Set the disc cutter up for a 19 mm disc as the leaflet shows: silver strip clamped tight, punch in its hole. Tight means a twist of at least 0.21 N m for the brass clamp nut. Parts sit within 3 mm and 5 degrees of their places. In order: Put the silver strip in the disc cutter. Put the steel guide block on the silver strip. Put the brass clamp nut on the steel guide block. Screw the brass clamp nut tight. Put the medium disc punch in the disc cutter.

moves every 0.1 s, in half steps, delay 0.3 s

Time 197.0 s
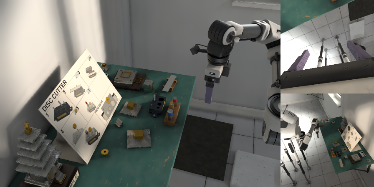C540 R561678465500600500541500591110e629654513

hold
R500496500
R500484500e500484500
R500468500e500468500
R500454500e500454500
R500444500e499450498
R500444500e499450498
R500452500e499454498
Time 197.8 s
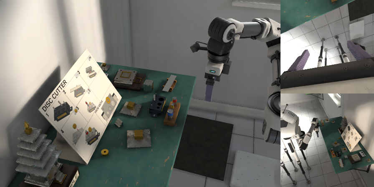C540 R561675465500600500541500591110e629651513

R500458500e500458500
R500460500e500460500
R500462500e500460500
R500460500e500460500
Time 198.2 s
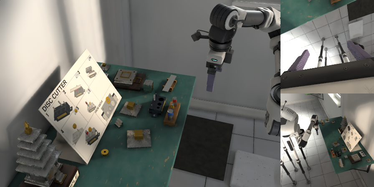C540 R561664465500600500541500591110e629641512

R500460500e500460500
R500464500e501462502
R500474500e502466503
hold
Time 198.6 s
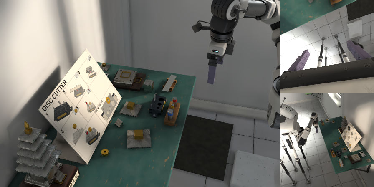C540 R561656465500600500541500591110e629633512

hold
hold
R500498500
hold
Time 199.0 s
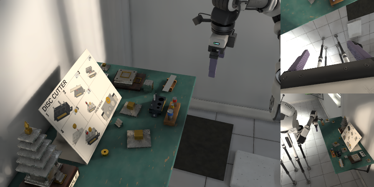C540 R561651465500600500541500591110e629626513

hold
Re492506505
Re478520514
hold
R500500500
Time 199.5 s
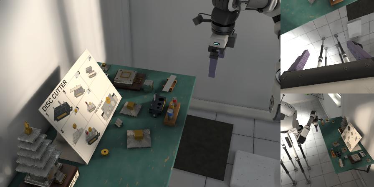C540 R561651465500600500541500591110e629627513

hold
hold
hold
hold
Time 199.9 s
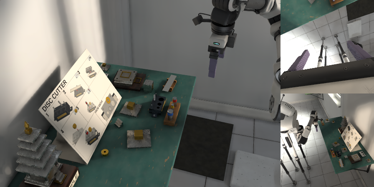C540 R561651465500600500541500591110e626629514

B506501498
B516502495
B530504490
B543506487
B554507483
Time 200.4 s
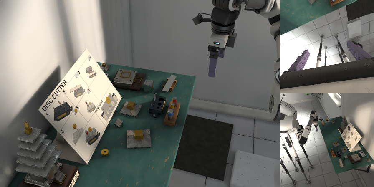C540 R561651465500600500541500591110e626629515

B561508481
B566508479
B568509478
B568509478
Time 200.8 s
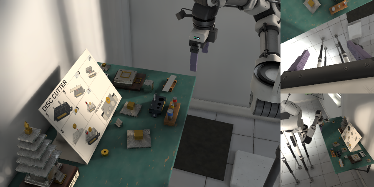C540 R543651477500600500546500589110e610629523

B564508479
B558507481
B549506484
B539505488
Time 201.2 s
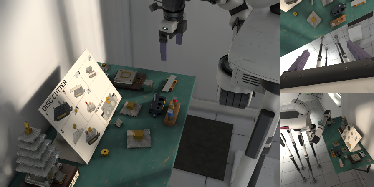C540 R521651493500600500551500586110e591629535

B526504492
B513502496
hold
hold
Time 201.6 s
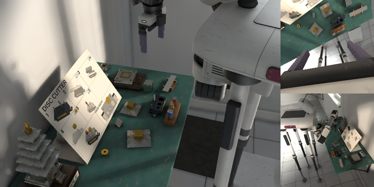C540 R509651503501600499554500584110e582629542

hold
hold
hold
hold
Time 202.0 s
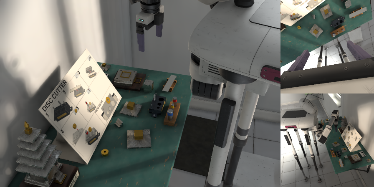C540 R508651504500600500554500584110e580629543

R505520514500512500460
R512544532500524500460
R519572552500538500460e575518479
R524590567500550500500e593514466
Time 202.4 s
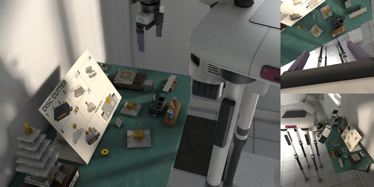C540 R508652504500600500556500583110e580630543

R529602576500558500460e590526466
R529606578501560502470e575544477
R529608581501560502500e564546479
R530608580501560502500
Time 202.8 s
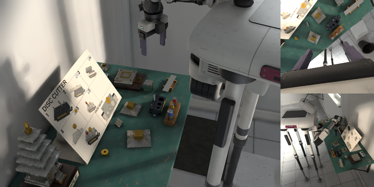C540 R512669516501600499579500561076e596634539

R530610577503558500500
R529610576503558500500
R528612574503556500500
R527614570501552502500
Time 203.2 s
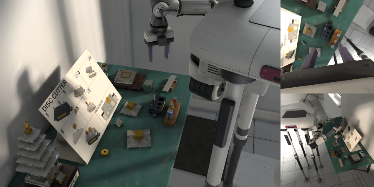C540 R518691532500600499597500524060e608644535

R524618567501550502500
R523620562503546500500
R520620557502540499500
R517614546500534500500
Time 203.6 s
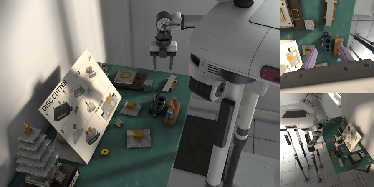C540 R522711544500600499600500491060e612651533

R511594530501524502500
R506570516503514500500
R504538507
hold
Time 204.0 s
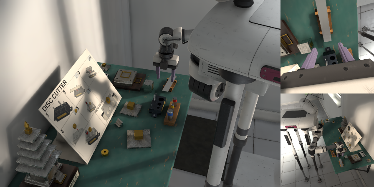C540 R526734554500600499594500465060e613662534

hold
hold
hold
R496512490500500500484
R494528484
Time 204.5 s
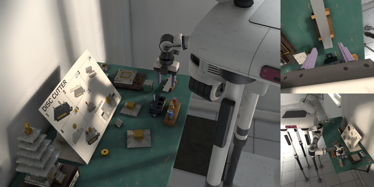C540 R526741555500600500592500461060e613666534

R495538486
R498538494
R500534497
R500528500500498500500
R500516500
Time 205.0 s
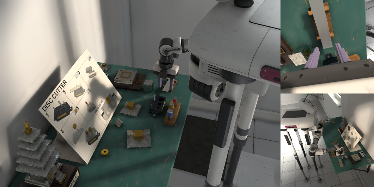C540 R526746553500600500592500461044e613669535

R500506500
hold
R500500500500500500474
hold
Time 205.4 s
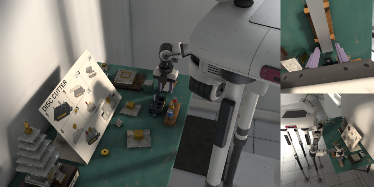C540 R526751553500600500593500462044e612671535

hold
hold
hold
hold
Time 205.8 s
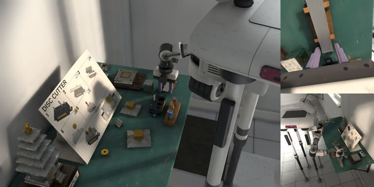C540 R526751553500600500593500462034e612671535

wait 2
R500476500500504500500
R497452497500510500500
R492436494500528500500
R488436489500550500500e500484503
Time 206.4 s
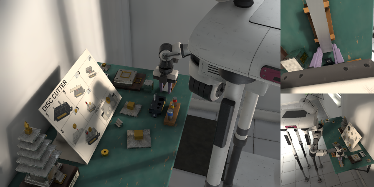C540 R526750553500600500592500461029e612671535

R484444488500564500500
R482456486500568500500
R481466487500568500500
R481472487500570503500
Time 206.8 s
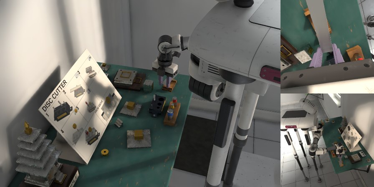C540 R524738551500600500577500436029e612666535

R482476486500570503500
R484478485500570500500
R482480486500570500500
R481484487500570500500
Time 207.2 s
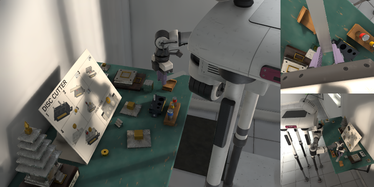C540 R520732549500600500538500408029e610664537

R484486488500570500500e489500509
R482486486500570500500
R482488486500570500500
R482490486500570500500
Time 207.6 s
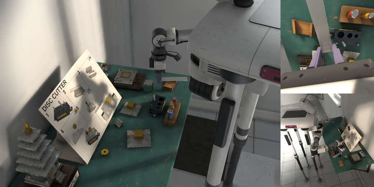C540 R517728546500600500497500400029e608663538

R482492486501570502500
R482494486501570502500
R482496486500570500500
R482498486498570501500
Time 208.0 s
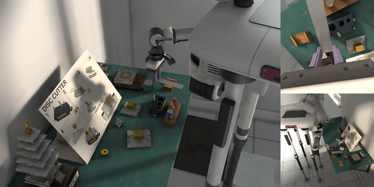C540 R513726543500600500445500417029e604662541

R481502487500570500500e484502512
R484504488500570500500e485506510
R484504488500570500500
R482504486500570500500
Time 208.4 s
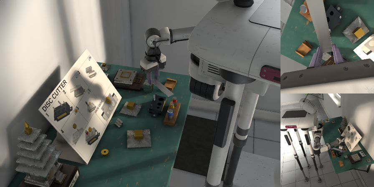C540 R510726540500600500412500452029e601661543

R482508486500568500500
R484508488498562501500
R489508491498550501500
R492506494500538500500
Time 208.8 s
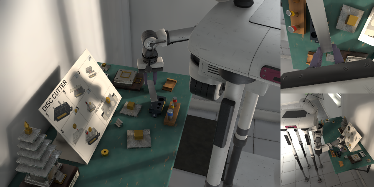C540 R506727537500600500400500499029e596661545

R495504497500520500500
hold
hold
hold
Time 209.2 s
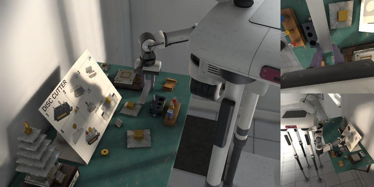C540 R505728536500600500403500526029e595662546

R522502507
R546504513500502500500
R561508518
R564514518e566512460
R562526520
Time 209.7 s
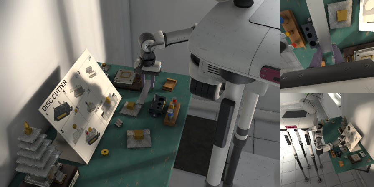C540 R507728537500600500403500526029e599662544

R556536518
R536550511
R518560505
R504558502
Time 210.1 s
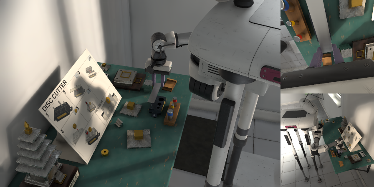C540 R518731540500600500404500527029e609664538

R501548502
R500536500
R500528500
R500514500
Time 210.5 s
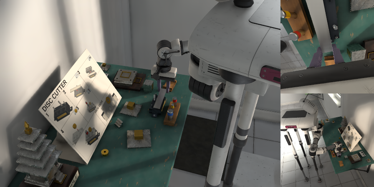C540 R523743542500600500404500527029e612670535

hold
R500500500
hold
hold
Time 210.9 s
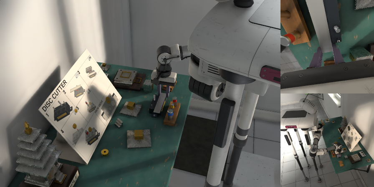C540 R523748542500600500404500527029e612671535

R499500498
R497500497500500500511
hold
hold
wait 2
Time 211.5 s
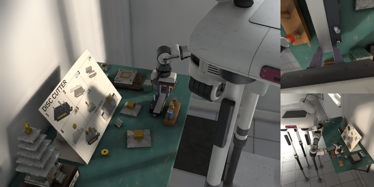C540 R522748542500600499404500527029e612672535

hold
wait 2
R500478500
R496456501
R485430508
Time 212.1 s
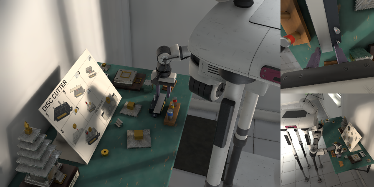C540 R522748542500600499404500527040e612672536

R469418514500498500536
R442416527
R417428539e422472550
R398448550e401486557
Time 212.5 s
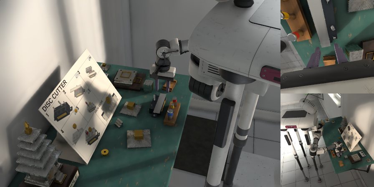C540 R520736543500600500404500527040e610665537

R389466555
R384484556501498502500
R383494558
R383498558501498502500
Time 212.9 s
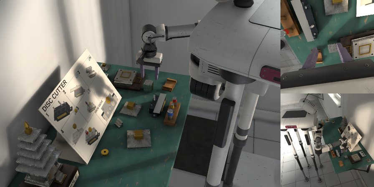C540 R501724552500600499404501526070e591661547

R384498559
R383500558
R386506558503498500500
R387518556
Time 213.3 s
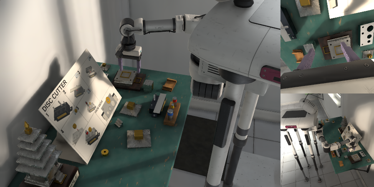C540 R478724563500600499403500525076e568661554

R392534555
R403554548
R421568540503498503500
R451570527
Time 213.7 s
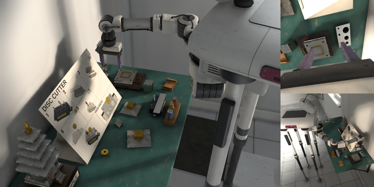C540 R455727574501600499403501524076e543663554

R478558517
R494536508
hold
hold
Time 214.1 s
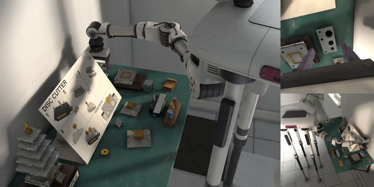C540 R443738578500600499403500523076e530669551

hold
R502520499500498500492
R505540496500496500500
R505554496499496498500
R502548499
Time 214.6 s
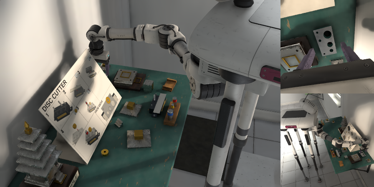C540 R443741579500600500403500523076e529671551

R500542500
R501532502
R500518500
R500506500
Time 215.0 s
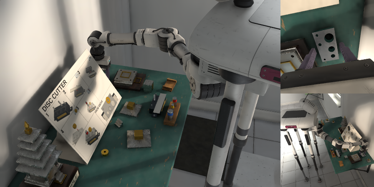C540 R444750579500600499402500521068e528675551

hold
R500500500500500500472
hold
hold
